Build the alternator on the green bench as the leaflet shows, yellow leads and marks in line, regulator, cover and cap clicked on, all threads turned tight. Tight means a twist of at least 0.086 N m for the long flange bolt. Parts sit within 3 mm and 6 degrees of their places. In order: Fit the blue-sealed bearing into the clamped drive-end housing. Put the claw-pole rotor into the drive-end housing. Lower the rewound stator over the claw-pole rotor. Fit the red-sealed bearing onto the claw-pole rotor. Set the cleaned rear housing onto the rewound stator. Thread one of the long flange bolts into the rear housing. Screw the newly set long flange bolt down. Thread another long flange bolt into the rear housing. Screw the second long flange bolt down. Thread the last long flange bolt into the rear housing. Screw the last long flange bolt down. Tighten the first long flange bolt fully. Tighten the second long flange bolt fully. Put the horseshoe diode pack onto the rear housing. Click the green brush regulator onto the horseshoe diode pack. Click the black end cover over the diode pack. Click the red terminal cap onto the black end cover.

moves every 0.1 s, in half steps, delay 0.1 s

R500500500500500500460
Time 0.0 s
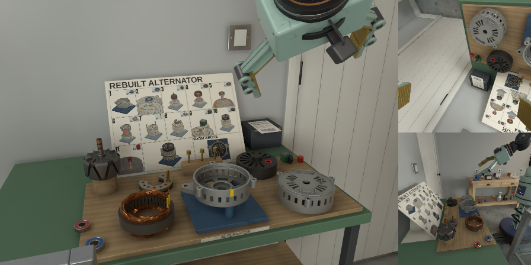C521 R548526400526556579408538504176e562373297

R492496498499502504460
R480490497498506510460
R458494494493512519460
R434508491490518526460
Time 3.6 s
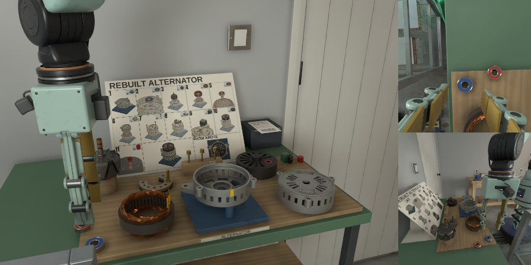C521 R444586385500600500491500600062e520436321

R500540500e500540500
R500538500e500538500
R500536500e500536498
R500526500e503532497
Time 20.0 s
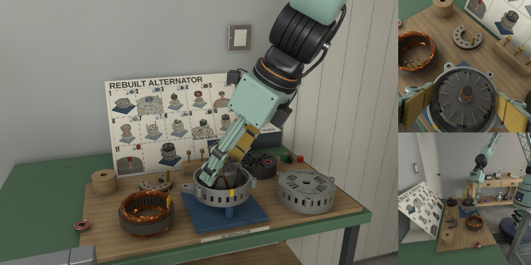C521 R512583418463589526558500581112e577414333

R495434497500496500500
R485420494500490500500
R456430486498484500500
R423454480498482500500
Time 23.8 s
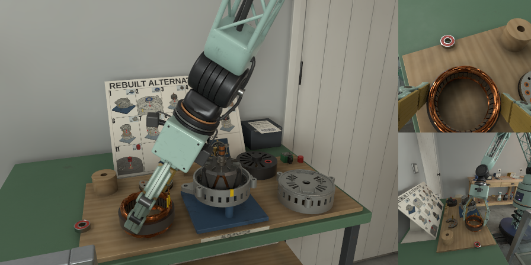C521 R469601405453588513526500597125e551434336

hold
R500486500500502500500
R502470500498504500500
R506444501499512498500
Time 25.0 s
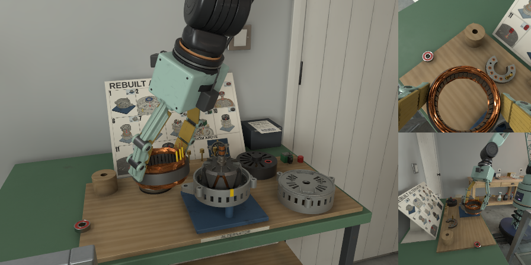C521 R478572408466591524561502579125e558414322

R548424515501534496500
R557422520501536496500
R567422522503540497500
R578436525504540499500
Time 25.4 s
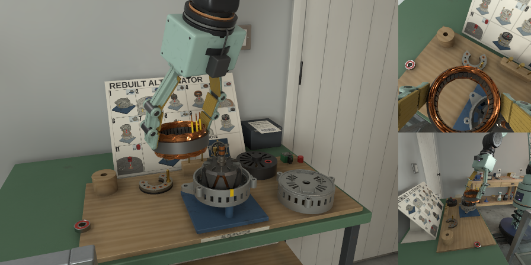C521 R490556412476592532580500559125e565405314

R587456525504540499500
R575492522506538499500
R556526517506532499500
R540550514506530499500
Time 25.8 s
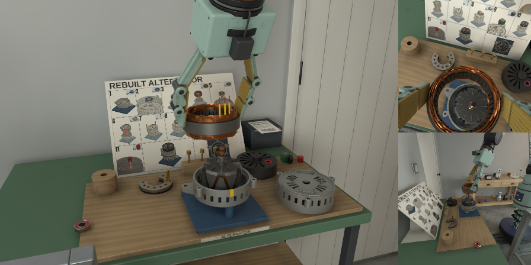C521 R507551417485590541594500534125e572398310

R525554508506528499500
R512554501504524499500
R504548499504520499500
R502538499504516501500
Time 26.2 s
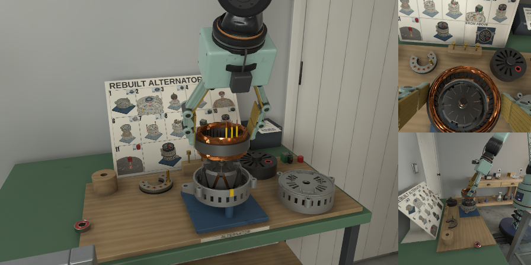C521 R512564418494589546599499515125e567403314

R500520498503510503500
hold
hold
hold
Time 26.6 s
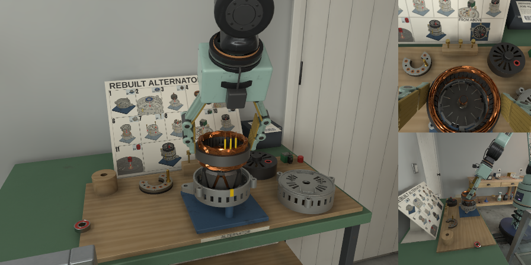C521 R512569418496588548600500509125e563407316

R499508498
R499520498500500498500
R499530498
R499534498
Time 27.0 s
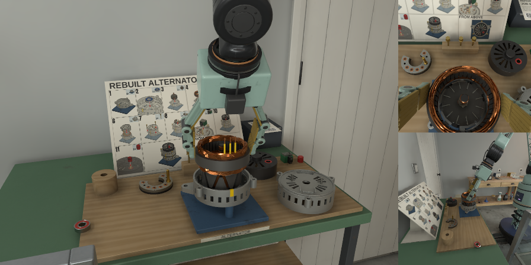C521 R512573418496588548600500508125e562408317

R500534498
R500534498
R502526499
R502518499
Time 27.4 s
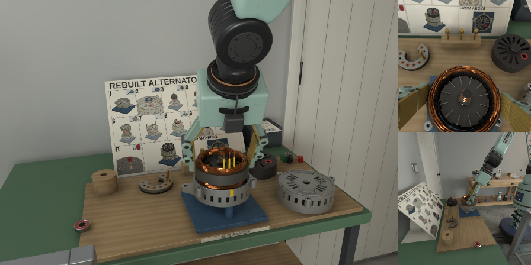C521 R511581418496588548600500509125e559413321

R501514496
R501512496
R500504498
R500498498
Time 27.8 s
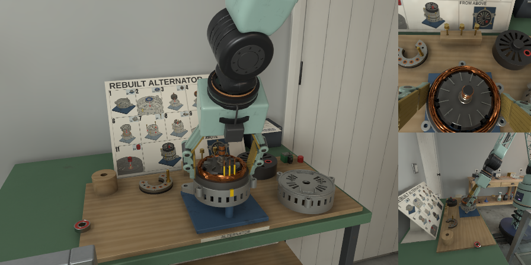C521 R511585418496588548600500508125e558415322

hold
hold
R500502500500500500521
hold
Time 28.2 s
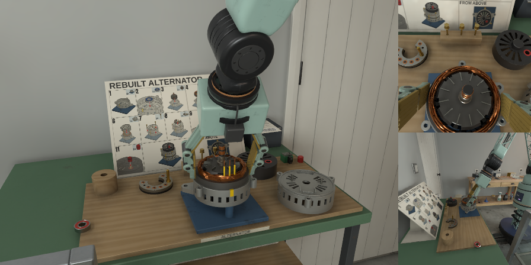C521 R511585418496588548600500508125e558415322

hold
hold
hold
hold
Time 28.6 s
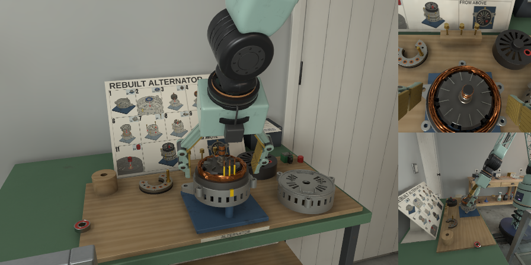C521 R511585418496588548600500508146e557416323

R500498500
R500484500
R500464500
R497438497498494500500
R488420497497486497500
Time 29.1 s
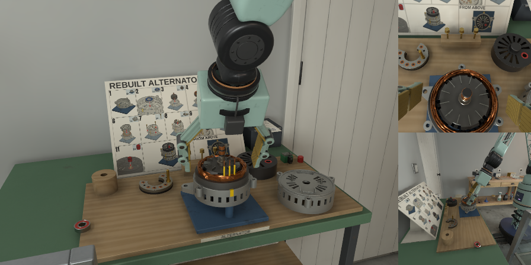C521 R511579418496588548600500509146e559413321

R471412493495482497500
R449420488494482499500
R424446482494482499500
R406472480496480499500
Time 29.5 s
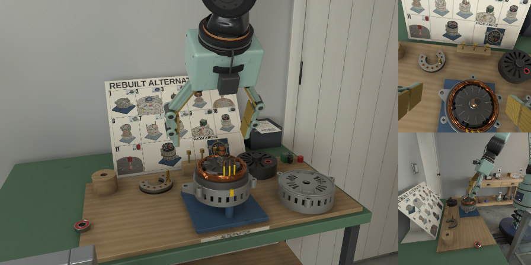C521 R503561416491589545598499522146e564405313

R394504477496478499500
R396522478496478499500
R398534478498478501500
R401544477498478501500
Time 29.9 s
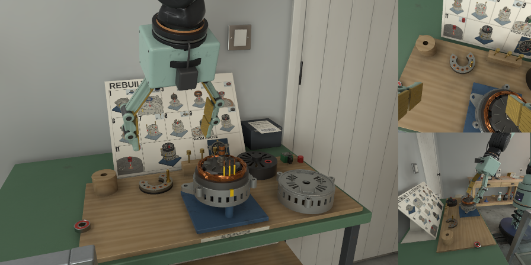C521 R481563411487591540593497537146e555409311

R405550477498478501500
R406556480497478503500
R409560478499478504500
R410562479499478504500
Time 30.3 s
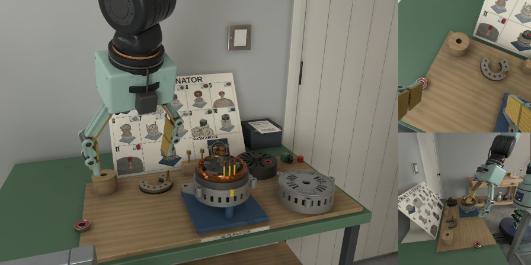C521 R460573407482592535586497551146e543419314

R410566479499478506500
R416566480501478506500
R426564483501480506500
R438556483501484504500
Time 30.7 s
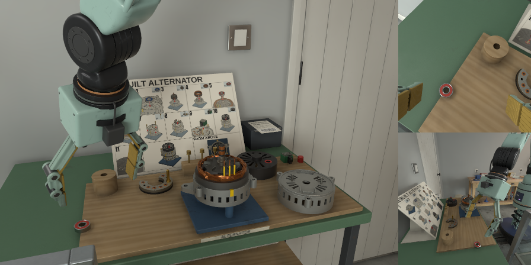C521 R442587402476592531577498564146e531432316

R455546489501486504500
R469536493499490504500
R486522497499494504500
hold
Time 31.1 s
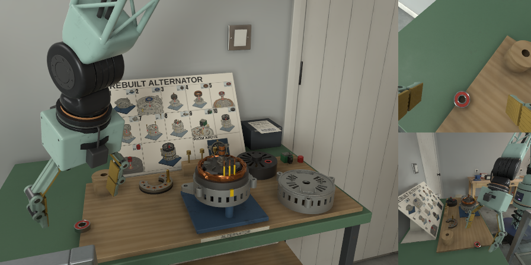C521 R433596401473592529571499570146e525441318

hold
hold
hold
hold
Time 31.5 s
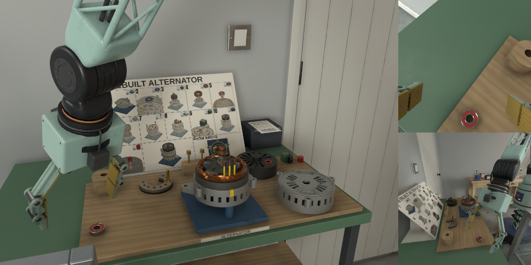C521 R433596400472591529571500571146e525442318

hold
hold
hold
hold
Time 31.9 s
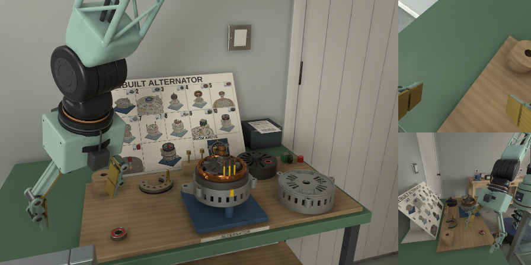C521 R433596400471591529571500571146e525442318

R507494497500496500460
R515490495500492500460
R533488489500484500460
R549494485498478500460
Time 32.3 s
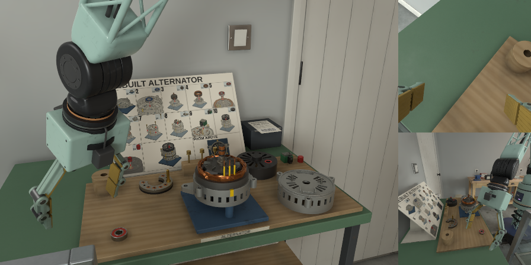C521 R435595399470591528567500574134e526440318

R556498482498476500460
R556502480498476500460
R554504482498478500460
R549504485498480500473
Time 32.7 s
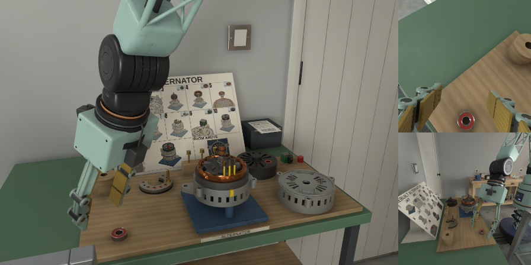C521 R447595395466591523553499585077e534433320

R538506486498482500500
R529508490498486500500
R518508494496492499500
R507504497
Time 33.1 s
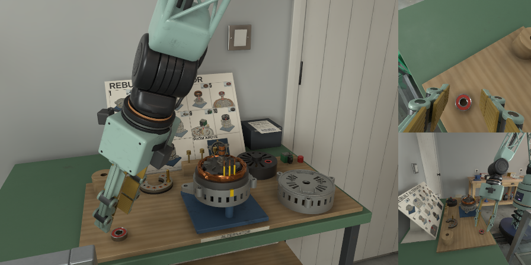C521 R455596393463591519543499590057e539429322

hold
hold
R500502500500500500500
R502512500
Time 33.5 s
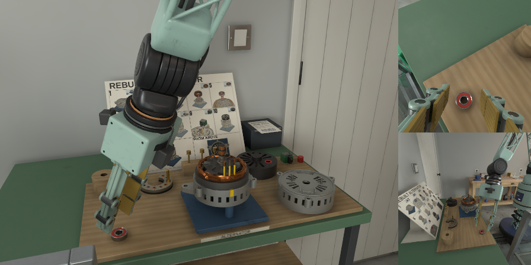C521 R455596393463591517543500590057e540430323

R501522502500498500500
R501530502
R500530502
R500528500
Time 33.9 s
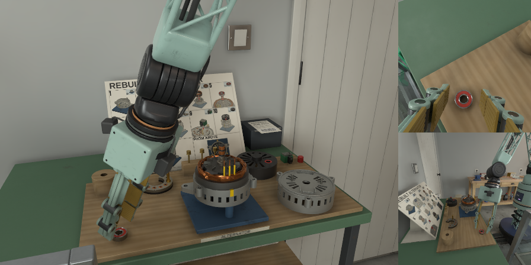C521 R455601393463591517542500591057e539432324

R500524500
R500512500
R500502500
hold
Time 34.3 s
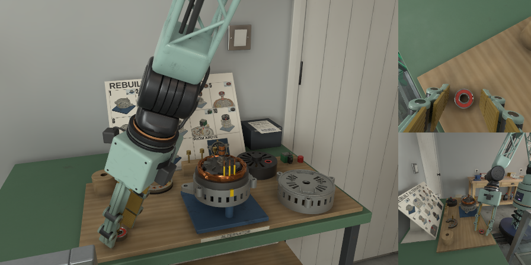C521 R455605393463591517542500591057e537435326

hold
R500500500500500500460
R500500500500500500460
R500500500500500500460
R500500500500500500460
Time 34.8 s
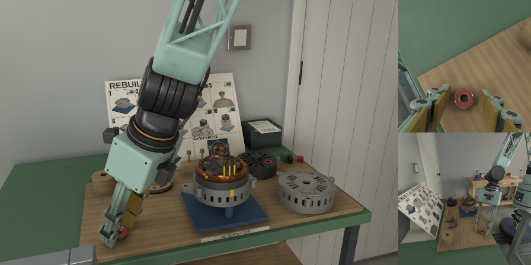C521 R455605393463591517542500591048e537435326

R500500500500500500465
hold
hold
hold
R500484500
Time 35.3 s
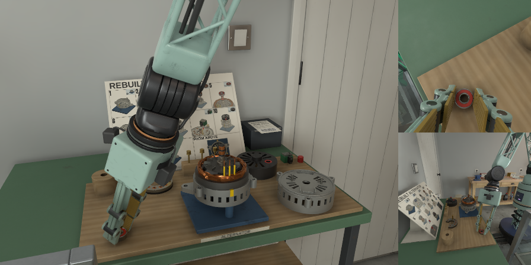C521 R455605393463591517542500591033e537435326

R503464503500502500500
R519440507500506500500
R536428515499510498500
R552418523499512498500
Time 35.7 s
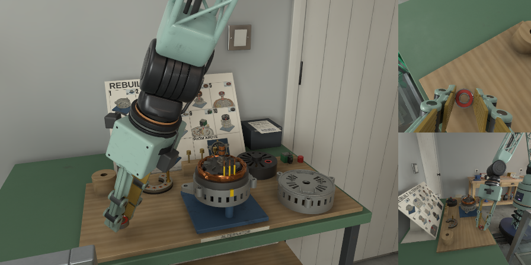C521 R458596394463591519545500589033e540430324

R563420529499512498500
R571426531499514498500
R575430532499514498500
R576432534499514498500
